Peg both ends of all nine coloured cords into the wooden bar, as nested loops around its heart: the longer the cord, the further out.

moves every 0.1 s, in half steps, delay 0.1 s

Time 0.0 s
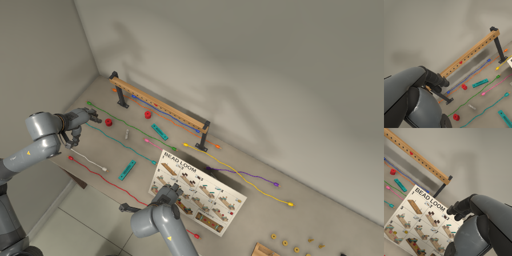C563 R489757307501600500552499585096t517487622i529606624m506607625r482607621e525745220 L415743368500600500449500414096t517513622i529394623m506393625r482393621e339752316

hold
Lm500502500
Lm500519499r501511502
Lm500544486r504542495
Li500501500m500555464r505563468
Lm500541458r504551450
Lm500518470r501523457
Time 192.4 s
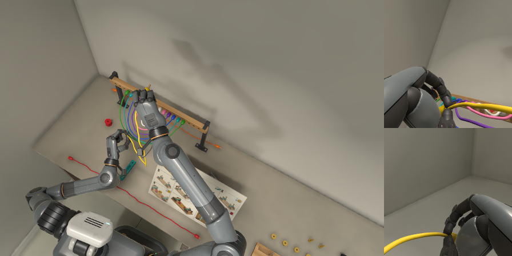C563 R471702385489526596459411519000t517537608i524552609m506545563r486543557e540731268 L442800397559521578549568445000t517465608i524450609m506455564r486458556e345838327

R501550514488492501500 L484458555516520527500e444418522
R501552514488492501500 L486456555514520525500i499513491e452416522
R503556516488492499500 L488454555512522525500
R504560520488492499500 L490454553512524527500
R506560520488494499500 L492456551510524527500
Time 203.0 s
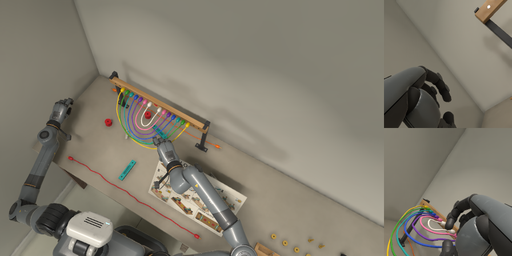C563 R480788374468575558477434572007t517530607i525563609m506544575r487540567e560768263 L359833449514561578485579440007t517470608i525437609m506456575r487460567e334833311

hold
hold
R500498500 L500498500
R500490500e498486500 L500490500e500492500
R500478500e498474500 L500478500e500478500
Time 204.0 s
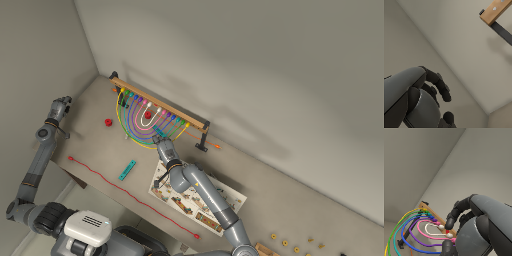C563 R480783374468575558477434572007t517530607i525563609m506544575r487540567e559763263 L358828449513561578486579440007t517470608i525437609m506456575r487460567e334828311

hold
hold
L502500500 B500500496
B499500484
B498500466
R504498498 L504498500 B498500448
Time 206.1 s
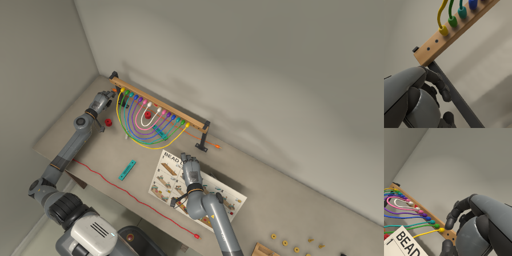C563 R509783355485575565498434575007t517530607i525563609m506544575r487540567e555763226 L412828460534561571470579446007t517470608i525437609m506456575r487460567e351829334

R497498516496500504500 L489518517490488505500
R496498522494500506500 L486526527486484505500
R496496524493500509500 L483534537481480508500
R496498522493500509500 L483540545477478510500
R495500516495500508500 L490540549475478512500
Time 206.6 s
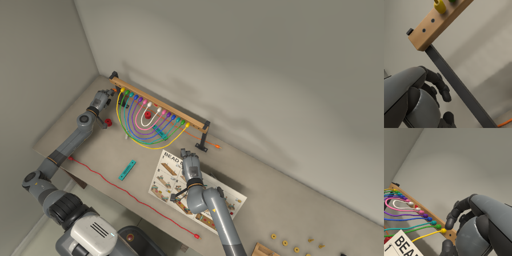C563 R508783359482577561501438578007t517530607i525563609m506544575r487540567e556763232 L409834466523570568475571435007t517470608i525437609m506456575r487460567e347818341

R497498510497500508500 L494540551475480516500
R498498504496500506500 L498538550473484518500
R498500502496500506500 L498536550471488520500
R498500500498500506500 L500530550472492522500
R498500498498500504500 L504526550474494522500
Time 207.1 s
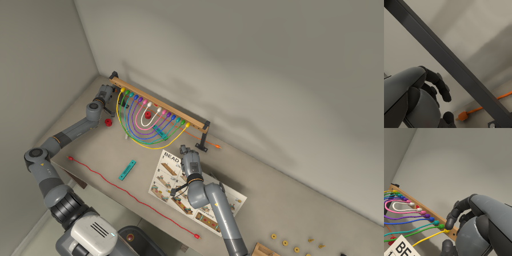C563 R507783362477578558505441581007t517530607i525563609m506544575r487540567e556763236 L407845478503585553479552417007t517470608i525437609m506456575r487460567e354797360

R498500498498500504500 L507520544475498520500
R498500498 L513516533479502518500
R496500496 L512510523487502513500
L507504513493502509500
L504502506
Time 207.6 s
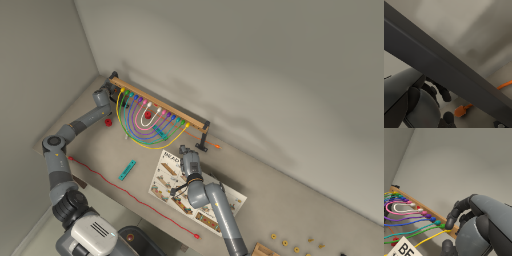C563 R506783362474578557507442582007t517530607i525563609m506544575r487540567e556763236 L406852489485594531474527407007t517470608i525437609m506456575r487460567e369794372

L504500502498500500500
R502500498 L504500500
hold
R500500500
L500502500
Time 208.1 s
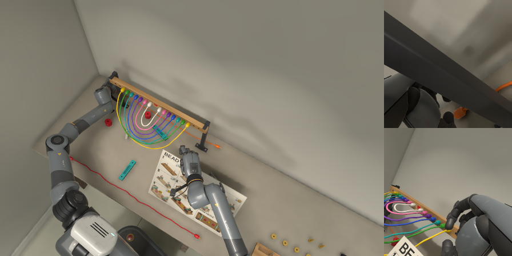C563 R506783361474578557507442581007t517530607i525563609m506544575r487540567e556763235 L407852490483594529473524407007t517470608i525437609m506456575r487460567e372794373

L502510504
L505520510
L509530513502500502500
L511538513
L507536510
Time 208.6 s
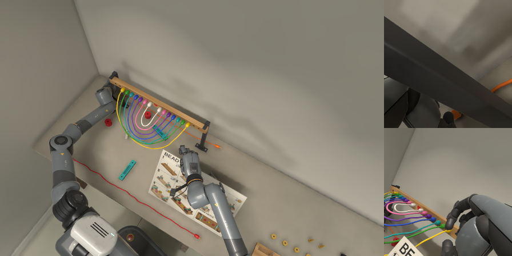C563 R506783361474578557507442581007t517530607i525563609m506544575r487540567e556763235 L408856492483594530473525407007t517470608i525437609m506456575r487460567e376797374

L500528504
L498518500
L498510500
L500504500
L500504500
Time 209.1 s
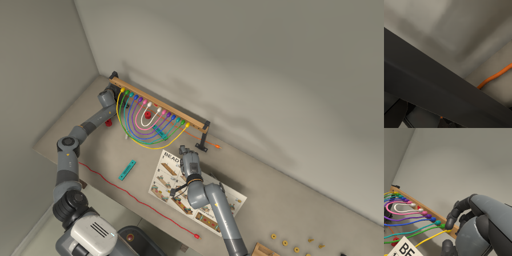C563 R506783361474578557507442581007t517530607i525563609m506544575r487540567e556763235 L409863493483594530473525407007t517470607i525437609m506456575r487460567e381802374

hold
Lt500500501
Lt500497501i500503500
Lt500495501i499505500
L498502502i499505499
Li499506500
Lt500498500i499505500
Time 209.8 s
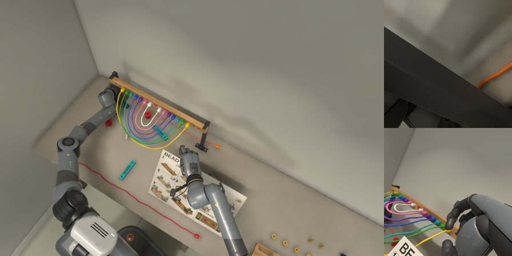C563 R506783361474578557507442581007t517530607i525563609m506544575r487540567e556763235 L409863493483594530473525407000t517465608i525442609m506456575r487460567e381802374

L504500500t500498500i499505500
Lt500502500i499506500
Li499506499
Li500506498
Lt501496499i500503498
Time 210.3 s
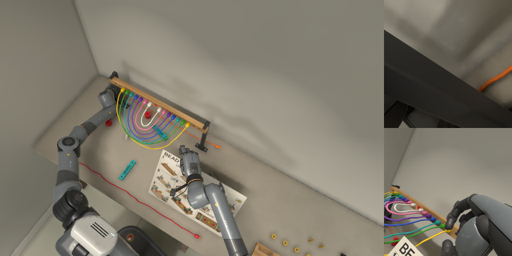C563 R506783361474578557507442581007t517530607i525563609m506544575r487540567e556763235 L409863493483594530473525407000t517466608i524449610m506456575r487460567e381802374

Lt502489496i500507495m500500498r500500498
L496502500t502484493i499511491m500500497r500500497
Lt502485493i499512491m500500497r500500497
Lt502488494i499511493m500500497r500500497
L500500500m500500497r500500497
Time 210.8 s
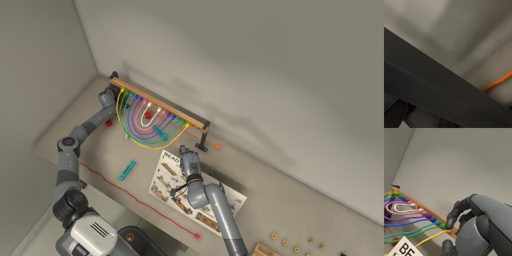C563 R506783361474578557507442581007t517530607i525563609m506544575r487540567e556763235 L409864493483594530473525407000t517463607i524450608m506456572r487460564e381802374

Lt502488494m500500497r500500497
L500500500m500500497r500500497
Lm500500497r500500497
Li499511492m500500497r500499497
Lm500500497
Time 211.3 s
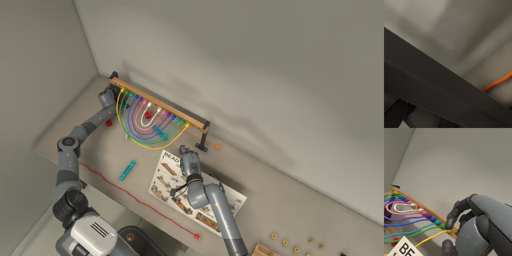C563 R506783361474578557507442581007t517530607i525563609m506544575r487540567e556763235 L409863493483594530473525407000t517463608i524450609m506456567r487460559e381802374

L500498500r500499499
L500490498m500499498r500499499
L498478496t501489495i499509494r500499499
L495464492t501493497i500506496r500499499
L493458487
L493460487r500499500
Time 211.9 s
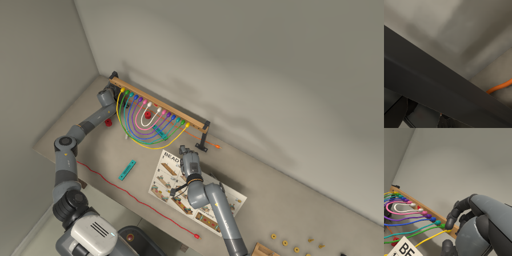C563 R506783361474578557507442581007t517530607i525563609m506544575r487540567e556763235 L408859492483594530473525407000t517463608i524450609m506455563r487458556e377799374

L495468488
L500482494
hold
hold
hold
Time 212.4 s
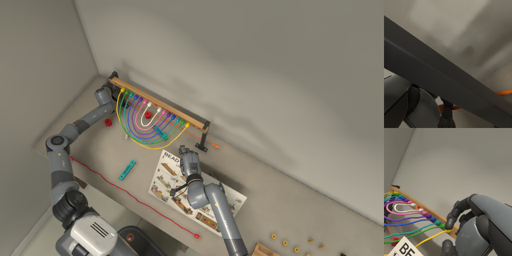C563 R506783361474578557507442581007t517530607i525563609m506544575r487540567e556763235 L407852490483594530473525407000t517463608i524450609m506455563r486457556e372795373

R500500498498500502500 L496488502502500500500
R500500498498502504500 L494472504504502500500
R498500500496502506500 L491450509508504501500e484470495
R496498500494502506500 L489430509512504501500
R496498500493502509500 L487410509516506501500
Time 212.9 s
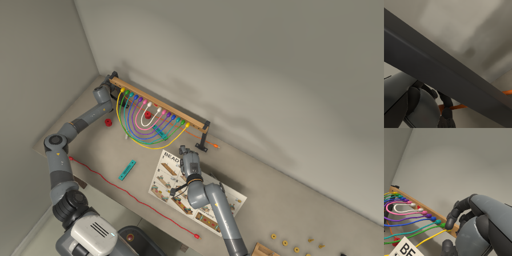C563 R505783361472578556509444582007t517530607i525563609m506544575r487540567e556764236 L406846491483593534471528408000t517463608i524450609m506455563r486457556e370792372

R494500500493502511500 L491398509518508501500
R494500500493504513500 L498392506518508499500
R496502500493504511500 L504390502518508499500
R498500500493504511500 L510392497520508498500
R496500500493502511500 L516394495520506496500
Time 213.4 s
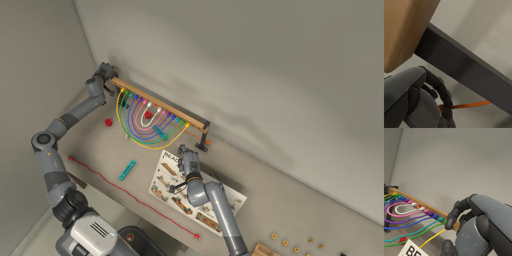C563 R504783361467579552516450585007t517530607i525563609m506544575r487540567e556764237 L405821494485586548466541415000t517463608i524450609m506455563r486457556e363781369

R496500498493502511500 L522394494518506495500
R496502498493504511500 L524394494518508497500
R496502498493504509500 L525396492520508496500
R494502498493504509500 L527396492518506495500e498472494
R494500500495502508500 L529396492518506495500
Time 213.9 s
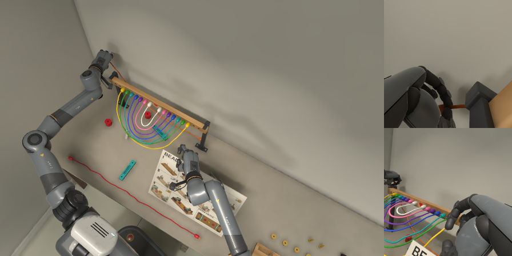C563 R503783361460579547524459588007t517530607i525563609m506544575r487540567e556764238 L411789493492575565462558428000t517463608i524450609m506455563r486457556e359773367

R494500500495502508500 L531396490518506495500
R494502500495502508500 L533398487516504495500
R496502498495504508500 L533398487516504495500
R496500498495504508500 L535398485518506495500
R494500498494502506500 L537400485518506495500
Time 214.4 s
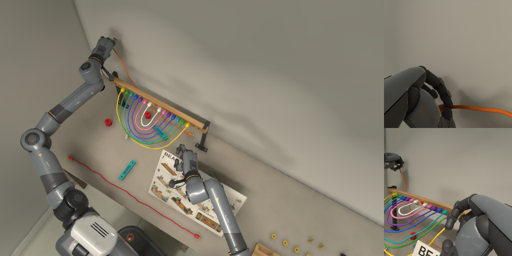C563 R501784361455578544529466589007t517530607i525563609m506544575r487540567e556764240 L420760490499564577462571440000t517463608i524450609m506455563r486457556e361769367

R494500498494502506500 L537400483515506493500
R496500498495504508500 L537400483515506493500
R496500498495504508500 L536400479516504495500
R494502498494502506500 L536398477516504495500e529486514
R494502498496502506500 L536400475516504495500
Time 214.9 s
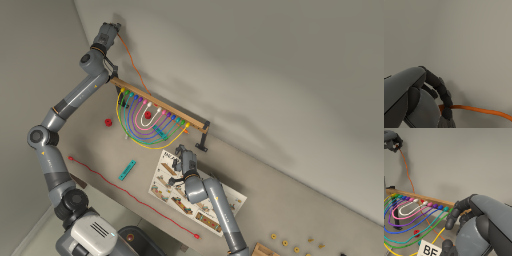C563 R499784361450576541534473590007t517530607i525563609m506544575r487540567e556763241 L430732485506552585464581453000t517463608i524450609m506455563r486457556e368768371

R494502498496502506500 L536402471516506495500
R494502496494502506500 L536404469516506495500
R494500498495504508500 L534402467516504495500
R494500498495504508500 L533404463514504495500
R494502496494502506500 L533402459514504495500
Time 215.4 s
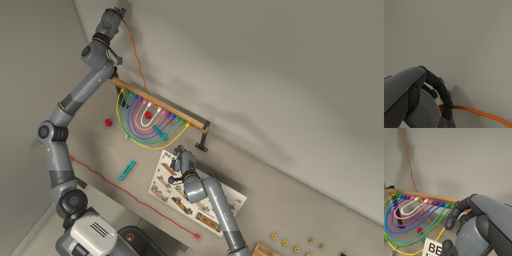C563 R497784360446575539538480590007t517530607i525563609m506544575r487540567e556763241 L440704478512539591466588467000t517463608i524450609m506455563r486457556e378763375

R494502496496502506500 L531404455516504495500
R494500496496504506500 L530406452516504495500e536470501
R494500496494504506500 L528408448514506495500e532466498
R492500497495502508500 L526410446514506497500t501492496i499507495e532466496
R492502497497502508500 L525412440514504497500t501491495i499508494
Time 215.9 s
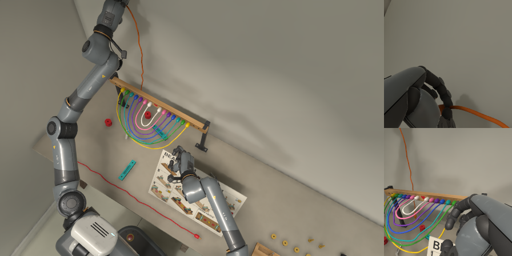C563 R496785359443573538542487590007t517530607i525563609m506544575r487540567e556763242 L449678466518526595469593480000t517463608i524450609m506455563r486457556e388755376

R494502498496504506500 L523414436514504495500t501493497i499507496
R494502496496504506500 L523416432512504495500
R492502497494504506500e500494500 L521420430512504497500
R492502497494502506500e498492502 L516422427512506497500
R492502497496502506500 L514426423512506497500
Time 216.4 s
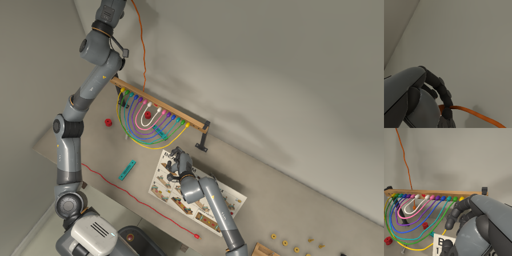C563 R493785359439570537546493589007t517530607i525563609m506544575r487540567e556763243 L455654448522514596471595492000t517464608i524450609m506455563r486457556e397746374

R492502497496504506500 L514428419512504497500
R492502495497504508500 L513432415512504497500
R492504495495504508500 L509436411510506499500
R492504497494504506500 L507440407510506499500t501492496e511464481
R490502497496502506500 L505442405510506499500e506464477
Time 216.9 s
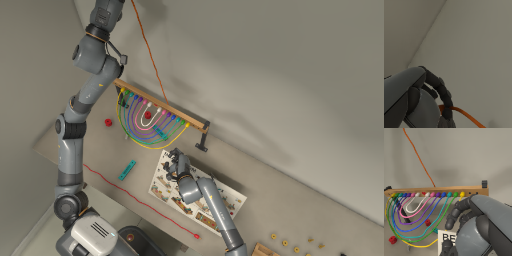C563 R491786358435567536549500587007t517530607i525563609m506544575r487540567e555762243 L459635425528504596473596504000t517464608i524450609m506455563r486457556e403737370

R490502495496502506500 L503448404508506499500
R490504495496504506500 L502452402506506500500
R490504495497504508500 L502456400506506502500
R490504495497504508500 L500462398508506501500
R490504495495504508500 L496468396506508502500
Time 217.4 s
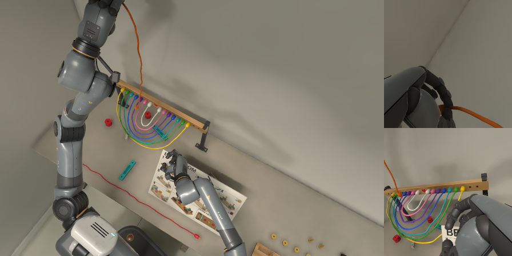C563 R488787357432564536551507586007t517530607i525563609m506544575r487540567e555762243 L460620398533497594473596512000t517464608i524450609m506455563r486457556e406728363

R488506495495504508500 L494472394504508504500
R488506495495504508500 L494478394504510504500e498470474
R487508493495506508500 L498490396503512508500
R483510491495506510500 L501504406501514510500
R481512489495506512500 L507520431499516512500
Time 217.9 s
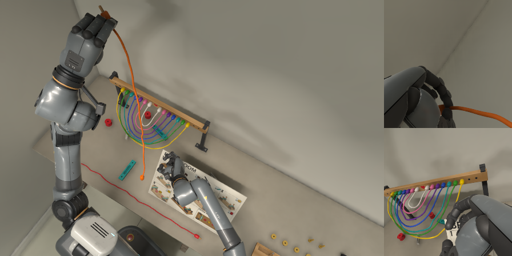C563 R485788355428560536554515583007t517530607i525563609m506544575r487540567e555762244 L460614369541494591471594519000t517464608i524450609m506455563r486457556e406721357

R481514489493508515500 L513534465497518516500
R483514491493508513500 L520540504493518517500t501491495i499508494
R486512495495506510500 L522540530493516513500t501489495i499509494
R492506497 L517530535495510508500t501491495i499508494
R496504498498502504500 L510516525496506506500t501492496i499507495
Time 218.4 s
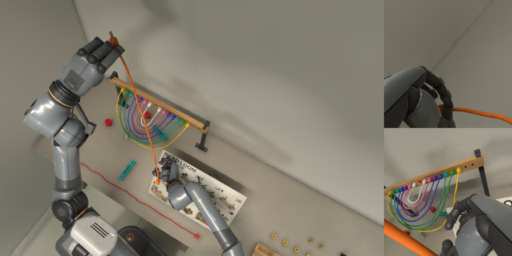C563 R480791353424554538557525578007t517530607i525563609m506544575r487540567e555762244 L464622361554502584463590521000t517463608i524450609m506455563r486457556e404723359

L505506512
hold
R502498498
L500498500
R498500500
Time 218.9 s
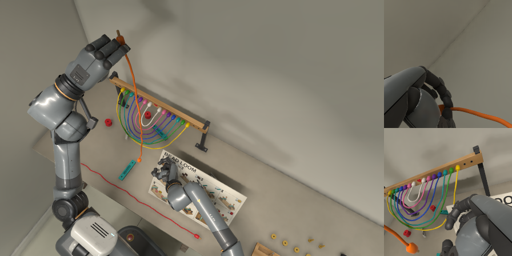C563 R480792352423552538557527577007t517530607i525563609m506544575r487540567e555763244 L466625365557506582460589521000t517463608i524450609m506455563r486457556e404725361

R498500500 L500500500
hold
hold
hold
hold
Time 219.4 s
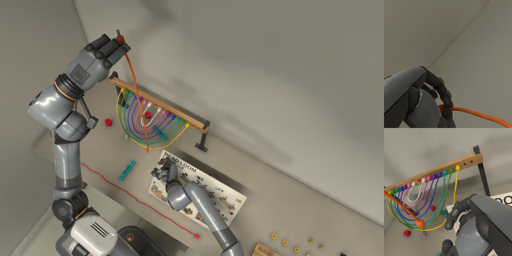C563 R479792352423552538557527577007t517530607i525563609m506544575r487540567e555763244 L466625366557506582460589521000t517463608i524450609m506455563r486457556e404725361

hold
hold
hold
hold
hold
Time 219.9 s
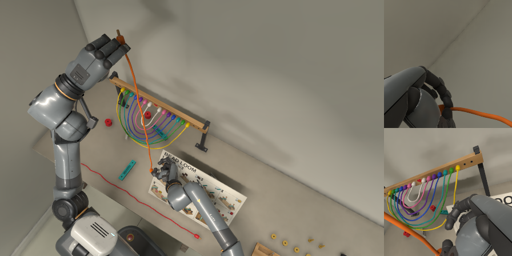C563 R479792352423552538557527577007t517530607i525563609m506544575r487540567e555763244 L466625366557506582460589521000t517463608i524450609m506455563r486457556e404725361

hold
hold
hold
hold
hold
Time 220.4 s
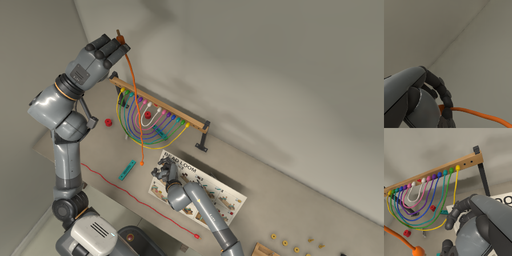C563 R479792352423552538557527577007t517530607i525563609m506544575r487540567e555763244 L466625366557506582460589521000t517463608i524450609m506455563r486457556e404725361

hold
hold
hold
hold
hold
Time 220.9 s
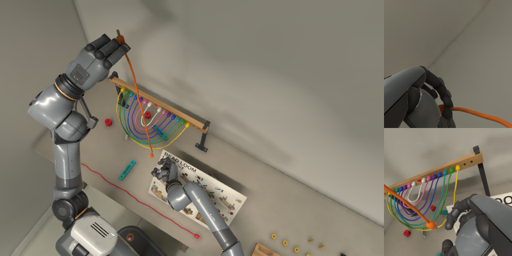C563 R479792352423552538557527577007t517530607i525563609m506544575r487540567e555763244 L466625366557506582460589521000t517463608i524450609m506455563r486457556e404725361

hold
hold
hold
hold
hold
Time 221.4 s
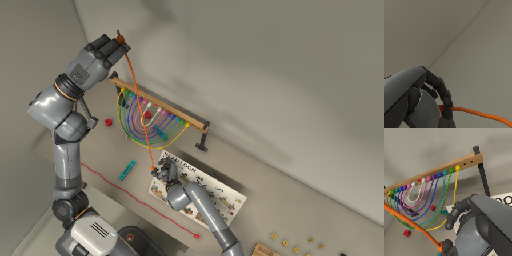C563 R479792352423552538557527577007t517530607i525563609m506544575r487540567e555763244 L466625366557506582460589521000t517463608i524450609m506455563r486457556e404725361

hold
hold
hold
hold
hold
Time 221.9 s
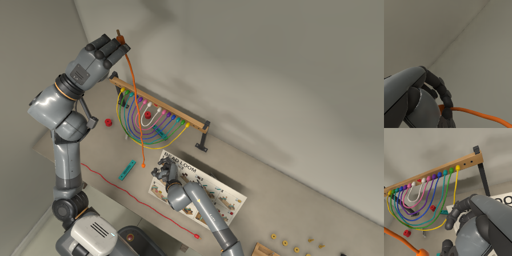C563 R479792352423552538557527577007t517530607i525563609m506544575r487540567e555763244 L466625366557506582460589521000t517463608i524450609m506455563r486457556e404725361

hold
hold
hold
hold
hold
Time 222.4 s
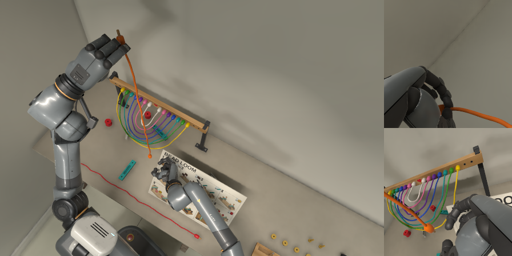C563 R479792352423552538557527577007t517530607i525563609m506544575r487540567e555763244 L466625366557506582460589521000t517463608i524450609m506455563r486457556e404725361

hold
hold
hold
hold
hold
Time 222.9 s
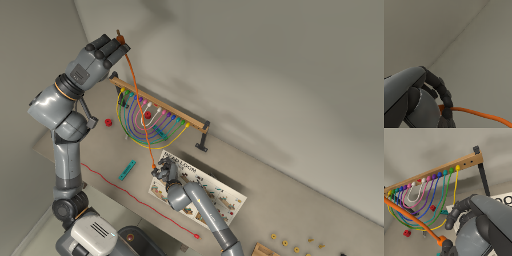C563 R479792352423552538557527577007t517530607i525563609m506544575r487540567e555763244 L466625366557506582460589521000t517463608i524450609m506455563r486457556e404725361

hold
hold
hold
hold
hold
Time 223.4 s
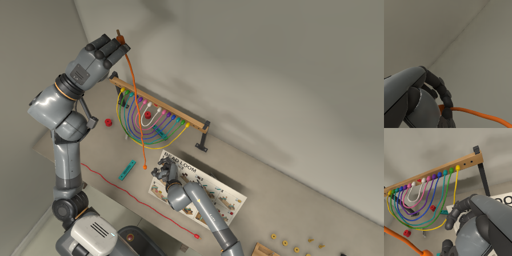C563 R479792352423552538557527577007t517530607i525563609m506544575r487540567e555763244 L466625366557506582460589521000t517463608i524450609m506455563r486457556e404725361

hold
hold
hold
hold
hold
